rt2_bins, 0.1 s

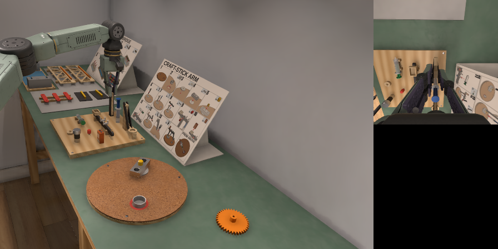R 833 246 114, 1 0 -100, 96 -29 1, 14. Base. Camera 82 -665 560, 74 51 -44, 61 -78 13

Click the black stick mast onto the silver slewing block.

0 128 128 131 128 128 128 240 128 128 128
